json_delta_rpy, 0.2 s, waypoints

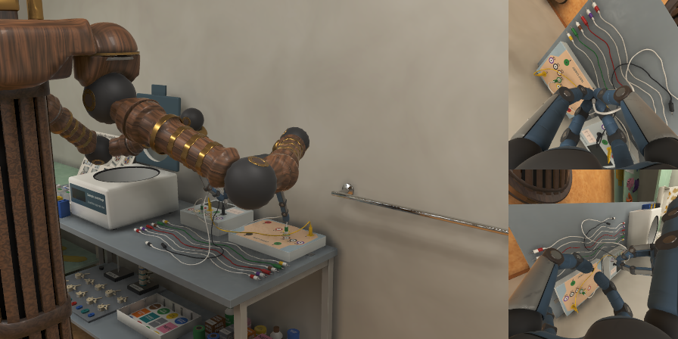R 508 -280 265, 0 70 -71, 78 44 43, 12, tips 0 -16 163, 145 0 159, 0 16 163, -147 0 157. L 611 -77 211, 16 -34 -92, -98 -13 -12, 5, tips 0 13 178, 12 0 178, 0 -11 179, -12 -1 178. Base. Camera -650 -1413 755, 71 66 -24, 68 -73 -1

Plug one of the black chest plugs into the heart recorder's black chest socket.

{"right": {"position": {"x": 8.0, "y": 25.4, "z": 6.0}, "rotation": {"roll": 0.1, "pitch": -4.1, "yaw": 3.5}, "thumb": {"thumb_x": 0.0, "thumb_y": 0.7, "thumb_z": 0.0}, "index": {"index_x": 2.4, "index_y": 0.0, "index_z": -1.9}, "middle": {"middle_x": 0.0, "middle_y": -0.3, "middle_z": 0.1}, "ring": {"ring_x": -0.1, "ring_y": 0.0, "ring_z": -0.1}}, "left": {"position": {"x": 39.9, "y": 60.5, "z": -5.6}, "rotation": {"roll": 6.2, "pitch": 4.4, "yaw": 12.8}, "grip": 0.00, "thumb": {"thumb_x": 0.0, "thumb_y": -36.7, "thumb_z": -29.7}, "index": {"index_x": -47.8, "index_y": 0.2, "index_z": -45.8}, "middle": {"middle_x": 0.0, "middle_y": 49.9, "middle_z": -47.9}, "ring": {"ring_x": 48.8, "ring_y": 2.2, "ring_z": -45.9}}, "base": {"forward": -0.1, "left": 0.0, "turn_left": 0.0}}
